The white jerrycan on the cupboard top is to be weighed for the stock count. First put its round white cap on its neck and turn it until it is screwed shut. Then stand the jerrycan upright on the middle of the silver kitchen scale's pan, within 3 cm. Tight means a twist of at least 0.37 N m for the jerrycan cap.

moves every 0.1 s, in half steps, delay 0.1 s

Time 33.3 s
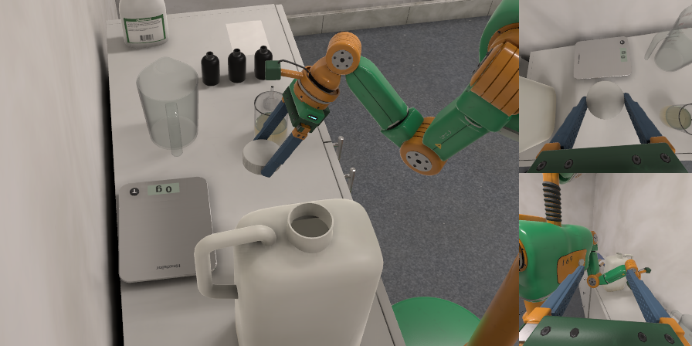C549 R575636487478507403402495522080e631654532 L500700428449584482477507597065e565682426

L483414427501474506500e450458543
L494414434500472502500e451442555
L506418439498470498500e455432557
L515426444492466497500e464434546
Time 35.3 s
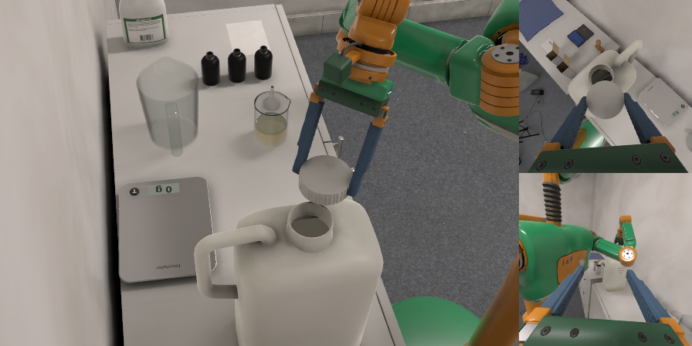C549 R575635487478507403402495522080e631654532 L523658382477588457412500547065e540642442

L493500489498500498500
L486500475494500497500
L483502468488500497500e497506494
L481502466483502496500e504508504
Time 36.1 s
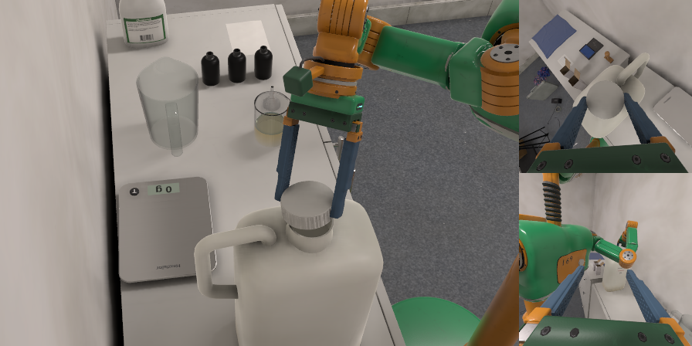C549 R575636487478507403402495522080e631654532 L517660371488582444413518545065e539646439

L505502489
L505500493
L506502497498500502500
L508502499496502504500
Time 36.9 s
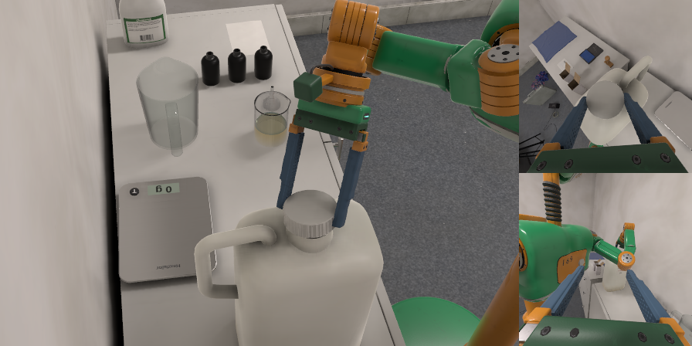C549 R574636487478507403402495522080e631654532 L518661370481578441412514546065e541649440

L501500494502498502500
L501502492504498502500
L501502492510500503500
L501502494514502503500
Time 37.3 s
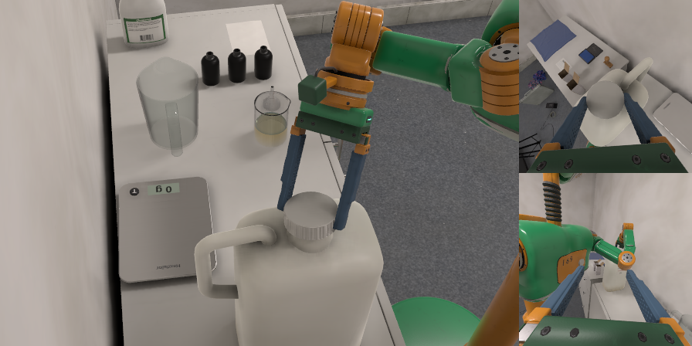C549 R575636487478507403402495522080e631654532 L518661369481581444412510546065e539647439

L501502494516500502500
L502502496517500504500
L502504496515500505500
L502504498512500503500e494474497
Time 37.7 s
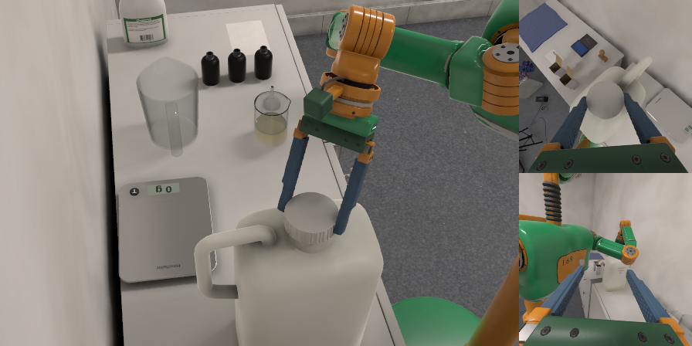C549 R575636487478507403402495522080e631654532 L518662369478587455412502547065e535641435

hold
L500502498502500500500
hold
hold
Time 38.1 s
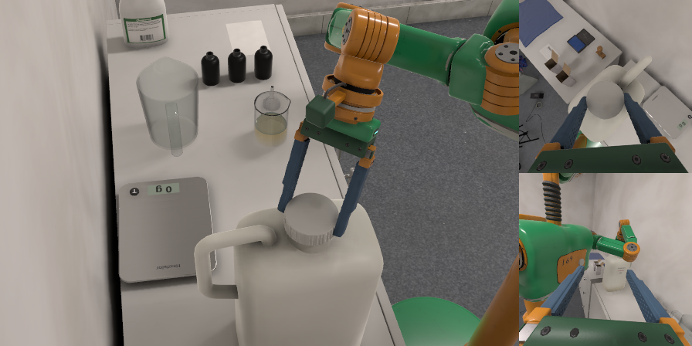C549 R575636487478507403402495522080e631654532 L518662369478588458412500547065e535638435

hold
L500508498
L500516498
L500518498
L502516496
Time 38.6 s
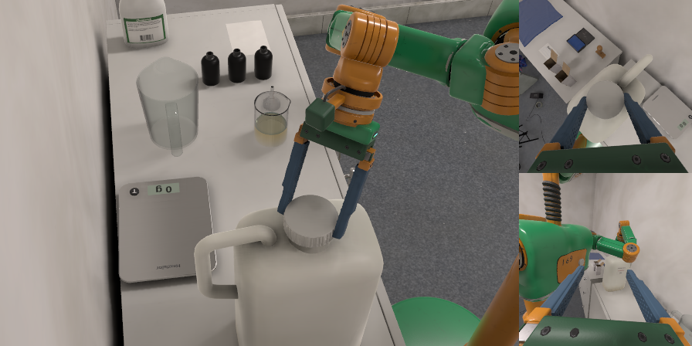C549 R575636487478507403402495522080e631654532 L518664369477588458412500547065e535640436

L502516496
L502514498
L500512498502512496500
L500512498502528496500
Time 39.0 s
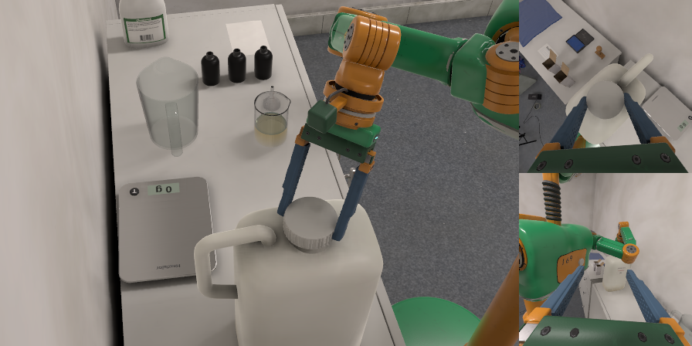C549 R575636487478507403402495522080e631654532 L518664369476587457412499548065e535640436

L500510498502534498500
L500510498502536496500
L500510498502538496500
L500510498502538496500
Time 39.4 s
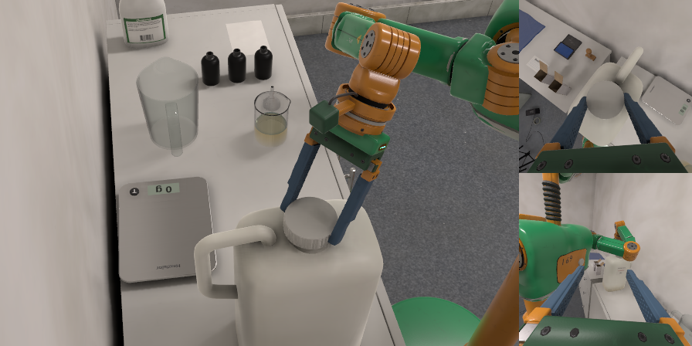C549 R575636487478507403402495522080e631654532 L518664369466587465428499569065e533636433

L500510498502538496500
L500510498502536496500
L500510498500522496500
hold
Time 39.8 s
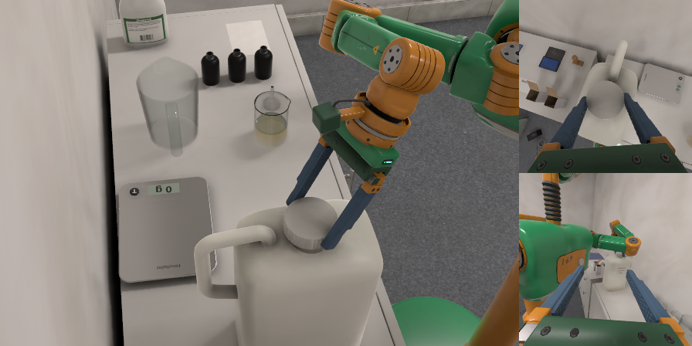C549 R575636487478507403402495522080e631654532 L518664369458587475449500586065e531632429

hold
L500502498500500498500
L500502498502502498510e500490504
L500500498500502498508e505482506
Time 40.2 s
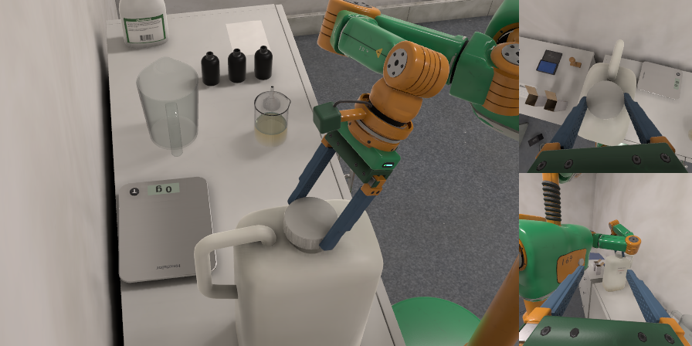C549 R575636487478507403402495522080e631654532 L518664369458587476449500586065e531631429

L500498498500500498507e507480507
L502496498500500498500e504486504
L504496498e505486506
L504490500502500496500e504482504
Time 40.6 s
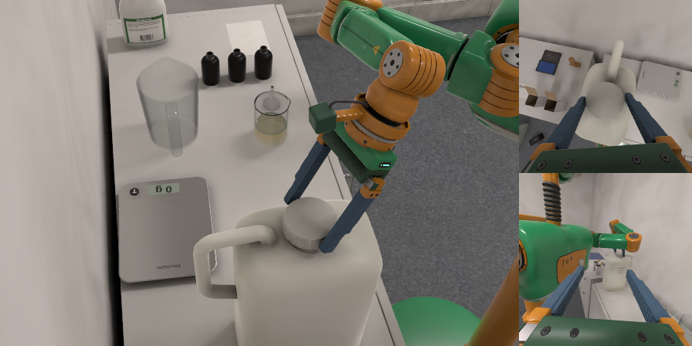C549 R574635487478507403402495522080e631654532 L517664369459588476450500587074e532627430

L504484500505496489500e504476502
L506480499507482487500e511468507
L504480500509466487503e511478511
L502486500511448489500
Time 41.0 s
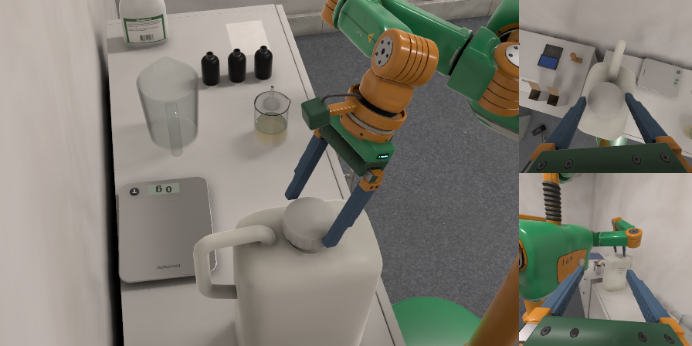C549 R575635487478507403402495522080e631654532 L518661369468592477442500581074e533621431

L502494498511436489500
L504500498511430491500
L504500498514430495500e495496490
L502500498516430496500e499474486
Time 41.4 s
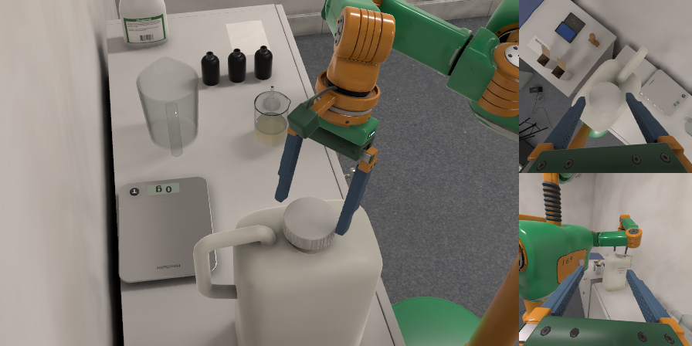C549 R575636487478507403402495522080e631654532 L518659369489596475410501544077e532622429

L502498500516430498500e498472482
L504498500514430501500e498472476
L502498500514430503500e500470476
L502498500515430505500e499474472
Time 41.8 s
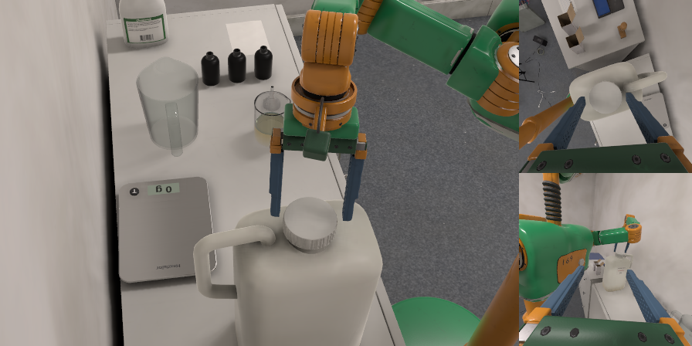C549 R575636487478507403402495522080e631654532 L519659369502599485400501491077e532616424

L502498498515428509500e501472474
L502500498513430509500e502478478
L502500500513434509500e506476481
L502498500509450509500
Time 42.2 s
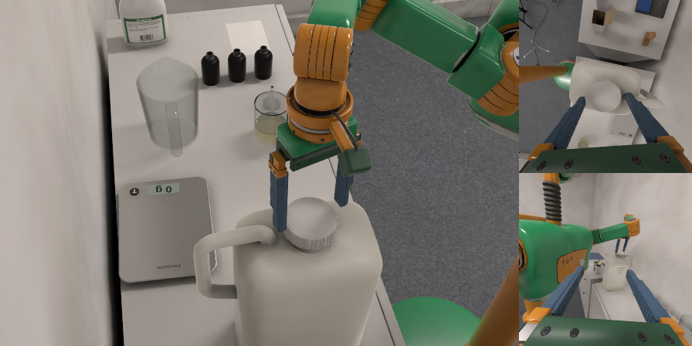C549 R575636487478507403402495522080e631654532 L518659369502600497420500441077e532610418

L502498500505466506500
L502500500502482504500
L502500500
hold
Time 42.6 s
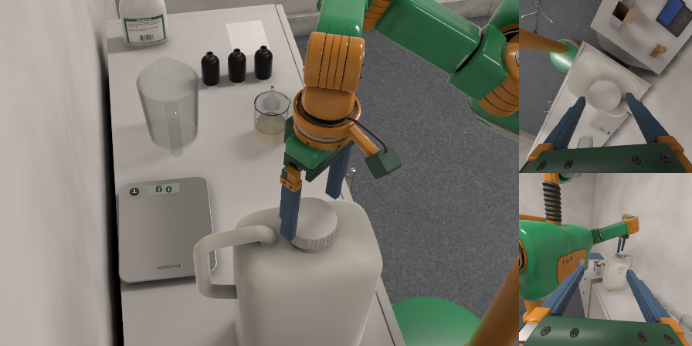C549 R575636487478507403402495522080e631654532 L518659369499600501435500424077e532609417

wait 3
L504500500
L504500502
hold
hold
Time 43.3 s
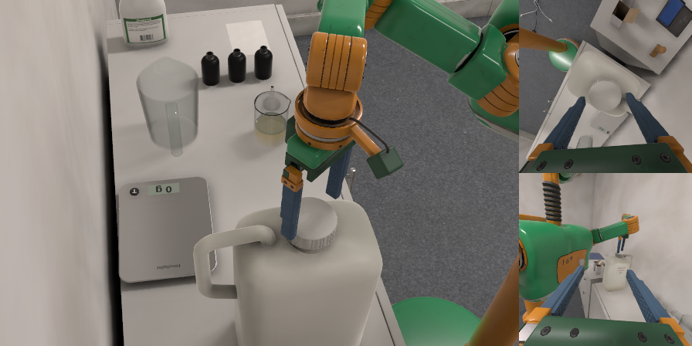C549 R575636487478507403402495522080e631654532 L519659370499600501434499425077e532609418

hold
L502510500500500498500
L502522502
L500526502500498498500
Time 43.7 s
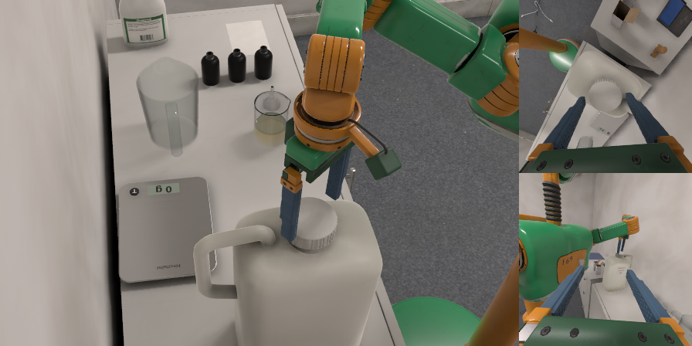C549 R575635487478507403402495522080e631654532 L519661370500600500434500425077e532611418

L500522502
L502514502
hold
hold
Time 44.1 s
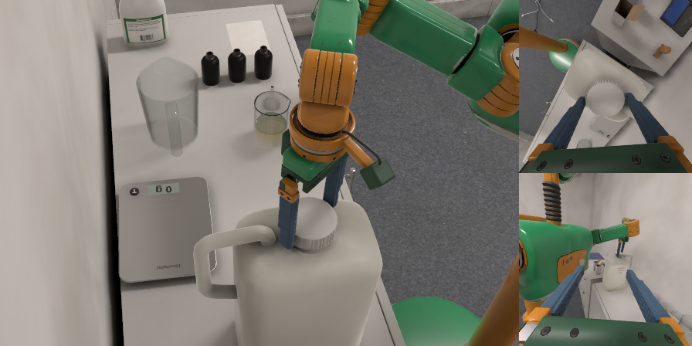C549 R574636487478507403402495522080e631654532 L518665370500600500435500424077e531613419

L502498500500500500460
L502500500500500500460
L502500500500500500460
L502500500500500500490
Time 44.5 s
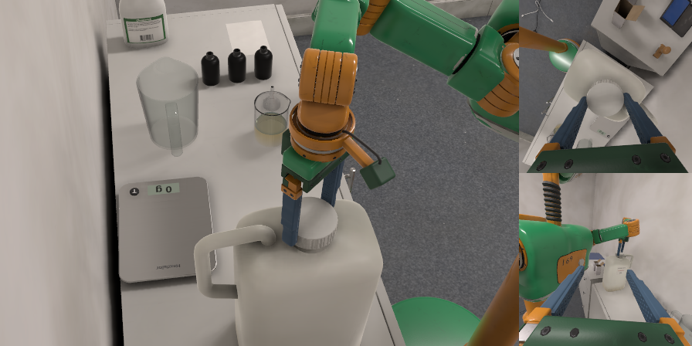C549 R575636487478507403402495522080e631654532 L518665370500600500435500424066e531613419

L502500500500500500490
L502500500500500500490
hold
hold
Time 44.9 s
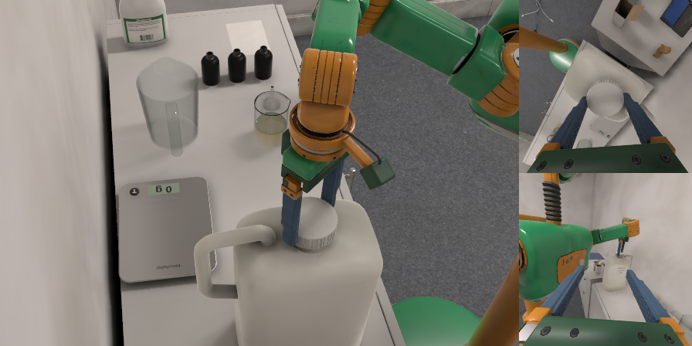C549 R575636487478507403402495522080e631654532 L518665370500600500435500424065e531613419

hold
hold
L502504500
L502510500
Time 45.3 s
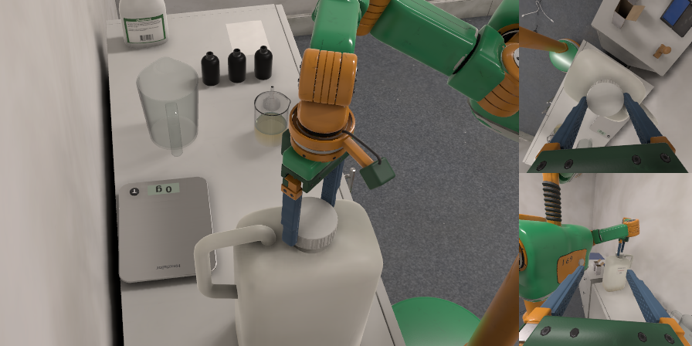C549 R575635487478507403402495522080e631654532 L518665370500600500435500424065e531613419

L502514500500516500500
L502516500500542500500
L502516500500568500500
L502516500500588500500
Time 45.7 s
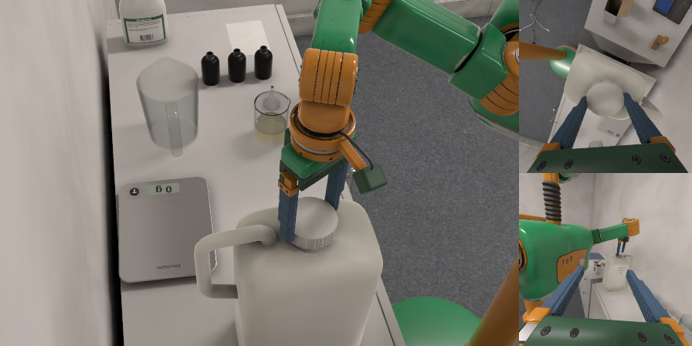C549 R575636487478507403402495522080e631654532 L518665370500600500416500446065e532611419

L500518498500600500500
L500518498500604500500
L500516498500604500500
L498516496500604500500
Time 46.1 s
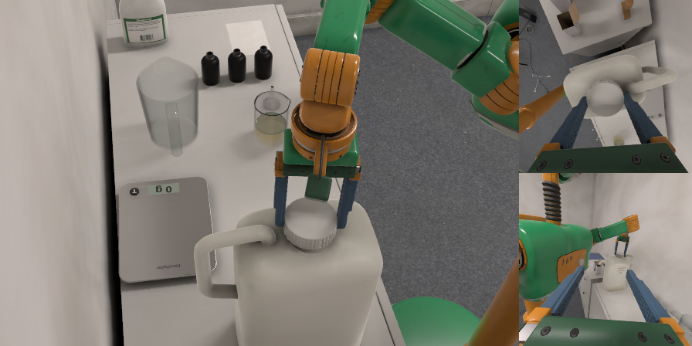C549 R575636487478507403402495522080e631654532 L519665370500600500402500520065e534607419

L498518496500604500500
L496518496498604500500
L496518496498604498500
L494518497500604498500
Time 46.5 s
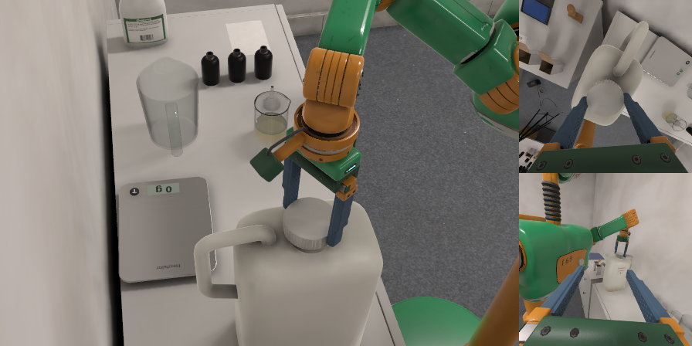C549 R576635487478507403402495522080e631654532 L519665370500600500446499584066e536603418

L494520497498604498500
L494520499498604498500
L492518499498604496500
L492518499496604496500
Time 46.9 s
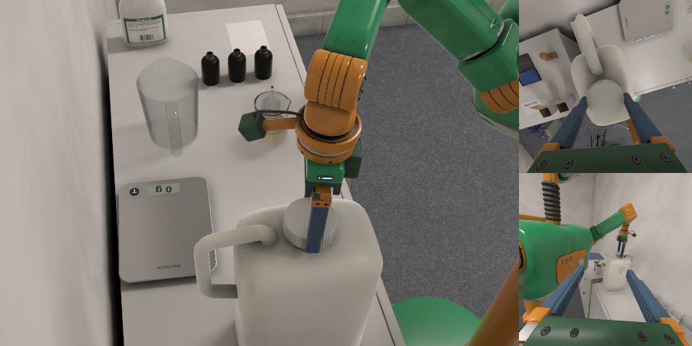C549 R576635487478507403402495522080e631654532 L520666370500600502521499598066e539598415

L492520497496604498500
L492520497496604498500
L492518499494604501500
L492518499494604501500
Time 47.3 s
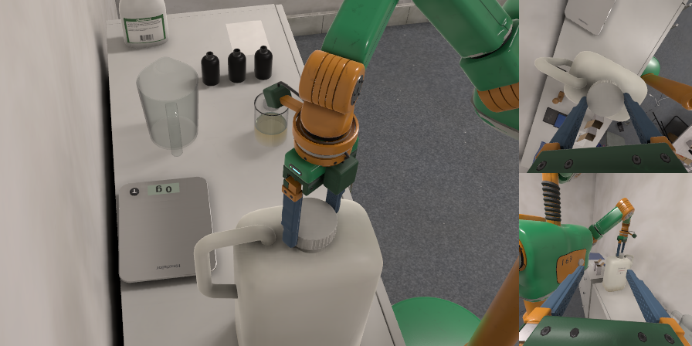C549 R576635487478507403402495522080e631654532 L519666370501600501584498553066e543593412

L492518499496592500500
L494518499498574502500
L494520499498558502500
L494520499498544502500
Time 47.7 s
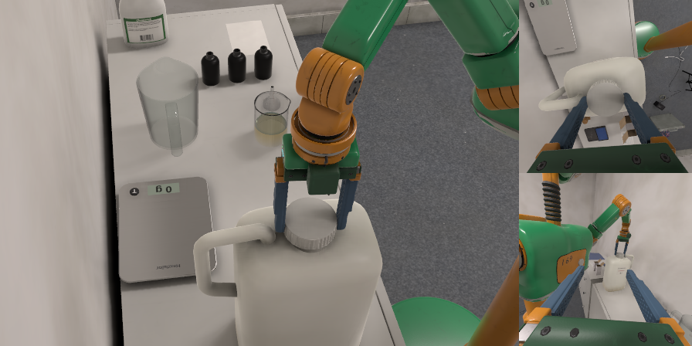C549 R575636488478507403402495522080e631654532 L519666370501600500600499499066e546590409

L496520496500534502500
L495504492500494500500
hold
hold
